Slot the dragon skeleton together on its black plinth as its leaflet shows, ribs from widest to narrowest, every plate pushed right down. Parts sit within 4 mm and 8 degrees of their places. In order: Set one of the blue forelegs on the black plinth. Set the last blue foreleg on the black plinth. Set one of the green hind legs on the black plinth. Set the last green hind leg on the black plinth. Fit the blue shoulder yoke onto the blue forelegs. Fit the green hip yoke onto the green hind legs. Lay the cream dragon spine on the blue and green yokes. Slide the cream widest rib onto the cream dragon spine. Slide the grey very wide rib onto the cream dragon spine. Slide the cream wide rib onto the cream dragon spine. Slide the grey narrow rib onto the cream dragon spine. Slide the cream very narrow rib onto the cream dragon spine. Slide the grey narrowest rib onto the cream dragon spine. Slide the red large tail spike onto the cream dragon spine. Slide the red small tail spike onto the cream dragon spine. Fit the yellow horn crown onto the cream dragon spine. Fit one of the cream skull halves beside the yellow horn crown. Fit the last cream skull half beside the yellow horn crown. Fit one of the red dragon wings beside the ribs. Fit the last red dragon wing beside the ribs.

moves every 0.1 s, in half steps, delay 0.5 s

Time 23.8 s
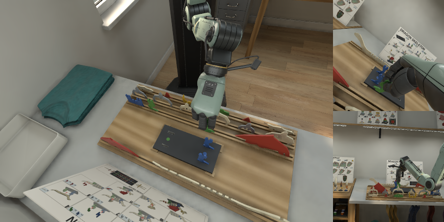C557 R516628317498600495457494410000t520545648i531565650m508565649r487550569e519602431

R419520484502502502500
R439526487
R461530491
R482526497
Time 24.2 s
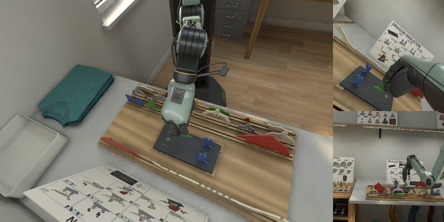C557 R494627313498600496457496410000t520545648i531565650m508565649r487551568e513600426

R496520500498500500500
hold
hold
R500500500
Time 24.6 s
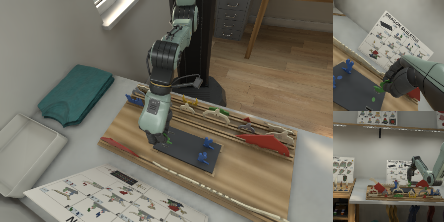C557 R478632309498600498457497410000t520545648i531565650m508565649r487551567e507598421

hold
hold
hold
R502500502498500502500
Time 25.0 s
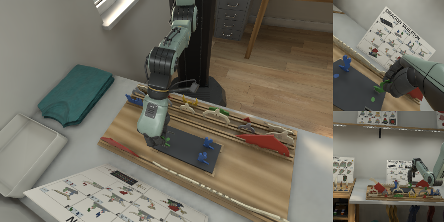C557 R477635309498600497457496410000t520545648i531565650m508565649r487551567e506598422

R502504502496502504500
R502508502496502504500
R500510502
R500510502
R500510500
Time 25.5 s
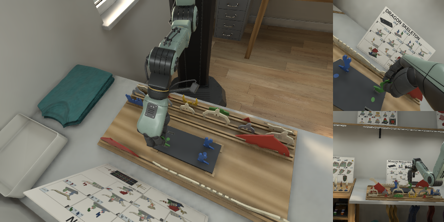C557 R477635309498600497457496410000t520545648i531565650m508565649r487551567e506598422

R500510500
R500510500
R500510500
R500510500
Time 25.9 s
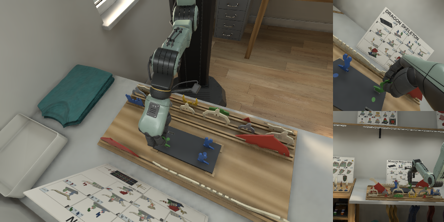C557 R477637309496600495456493410000t520545648i531565650m508565649r487551567e507599424

R500508500
hold
hold
hold
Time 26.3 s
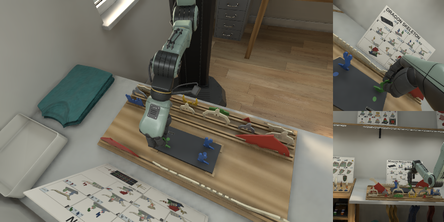C557 R477639309496600495456493411000t520545648i531565650m508565649r487551567e507599424

R500500500t501509497i499495498m499496498
Rt500503499i500498499m500498499
Rt500499500i500501500m500501500
hold
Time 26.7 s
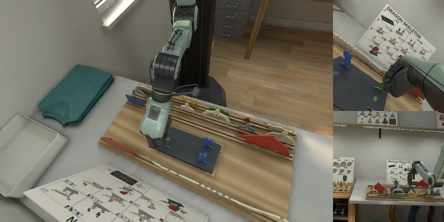C557 R477640309496600494456493411000t520546648i531565650m508565649r487551567e507599425

Rt500499500i500501500m500501500
Ri500501500m500501500
Rt500497500i500503500m500503500
R500498500t500494500i500507500m500506500r500499503
Rt500495500m500506500r500497507
R500492500t500498500r500498509
R500482500r500498507
R500468500r500500505
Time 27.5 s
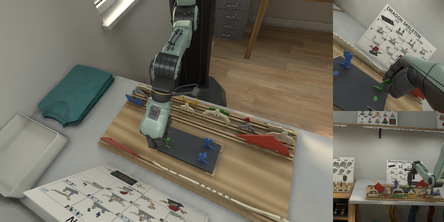C557 R477640309496600495456493411004t519543648i531566650m508567649r487551567e507599425

R500458502r500500503
R495452520r500500502
R484450547
R476460572
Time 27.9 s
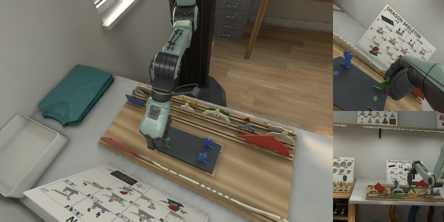C557 R477640310496600495456493411016t519538648i531573650m508573649r487549574e507599425

R473472590
R470486600500500498500
R468496602
R468508600502498498500
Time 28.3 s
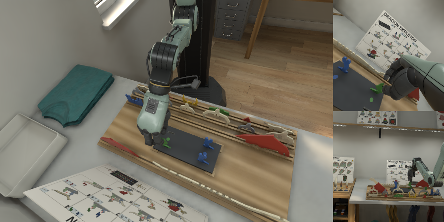C557 R477631311495600494456493411015t519539648i531573650m508573649r487548579e507599425

R471516594
R476524578
R484532557
R492532531
